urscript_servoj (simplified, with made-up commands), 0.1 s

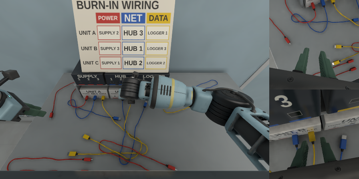R joints 90 11 -86 92 39 -85 80, 544 15 63, 50 0 -86, 1 -100 1, 30. L joints 128 91 -107 134 86 -69 11, 386 358 178, 32 -20 -93, -54 -84 0, 25. Torso joints 452. Base. Head 0 48. Camera 165 0 545, 67 0 -74, 0 -100 0
right: servoj([1.5696, 0.1833, -1.5026, 1.5970, 0.6889, -1.4895, 1.4041])
right: rq_move(185)
left: servoj([2.2408, 1.5895, -1.8645, 2.3310, 1.5008, -1.1996, 0.1838])
left: rq_move(197)
set_torso([0.452])
set_base([0.000, 0.000, 0.0000])
set_head([0.0005, 0.8372])

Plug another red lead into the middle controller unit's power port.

right: servoj([1.5823, 0.2864, -1.4699, 1.7466, 0.7367, -1.5370, 1.3872])
left: servoj([2.1719, 1.6562, -1.9050, 2.4090, 1.4985, -1.0600, -0.0323])
set_base([0.000, 0.000, -0.0001])
